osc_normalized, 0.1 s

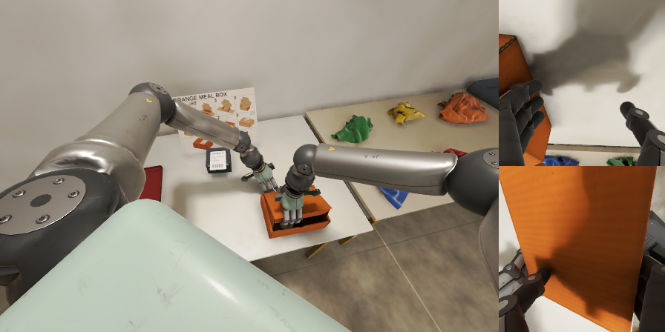R 448 82 118, 4 4 -100, -73 -68 -6, 82, tips 0 -50 145, 23 50 146, 0 50 146, -23 50 147. L 568 200 44, 29 -32 -90, 75 67 0, 99, tips 0 60 145, 23 -57 147, 0 -57 147, -23 -57 147. Base. Head 32 53. Camera 119 42 783, 51 32 -80, 52 -85 0

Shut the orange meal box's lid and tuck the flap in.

[-0.021, -0.020, -0.022, -0.019, 0.017, 0.001, -0.25, 0.000, 0.000, 0.000, 0.000, 0.000, 0.000, 0.000, 0.000, 0.000, 0.000, 0.000, 0.000, 0.000, 0.000, 0.000, 0.000, 0.000, 0.000, -0.59, 0.000, 0.000, 0.000, 0.000, 0.000, 0.000, 0.000, 0.000, 0.000, 0.000, 0.000, 0.000, 0.000, 0.000, 0.000, 0.000, 0.000]
